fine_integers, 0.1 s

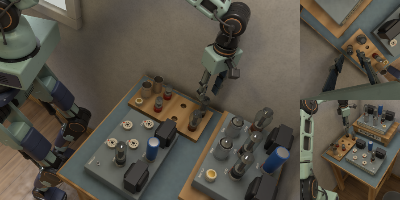R 664 39 147, 1 0 -100, -76 -65 -1, 49. Base. Camera 545 -605 833, -7 63 -78, 97 21 8
66441,3900,14709,-28487,13076,-89,4919,0,0,0

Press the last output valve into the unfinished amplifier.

66488,3792,14757,-28493,13095,-82,4919,-13,-18,-1
